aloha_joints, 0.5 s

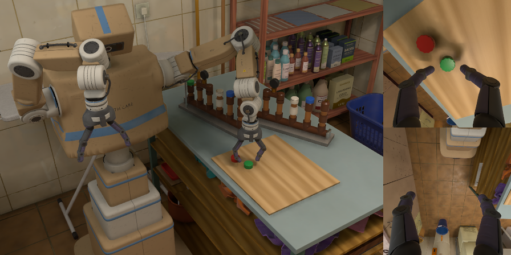R joints 149 3 -120 77 -84 60 61, 383 -143 1116, 0 0 -100, 0 100 0, 126, tips 0 -74 146, 0 74 147. L joints -44 132 26 112 -55 15 27, 355 411 848, -1 0 -100, 44 90 0, 52, tips 0 35 146, 0 -34 147. Torso joints 425. Base. Camera 1409 -399 1826, -75 40 -53, 49 87 -4
[-0.772, 2.295, 0.461, 1.953, -0.952, 0.266, 0.466, 0.42, 0.000, 0.035, 0.146, 0.000, -0.034, 0.147, 2.602, 0.055, -2.101, 1.347, -1.474, 1.044, 1.060, 1.00, 0.000, -0.074, 0.146, 0.000, 0.074, 0.147, 0.425, 0.000, 0.000, 0.000]

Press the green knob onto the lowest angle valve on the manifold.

[-0.799, 2.286, 0.454, 1.947, -0.929, 0.240, 0.458, 0.35, 0.000, 0.031, 0.147, 0.000, -0.029, 0.147, 2.602, 0.055, -2.102, 1.346, -1.474, 1.045, 1.058, 1.00, 0.000, -0.074, 0.146, 0.000, 0.074, 0.147, 0.425, 0.000, 0.000, 0.000]
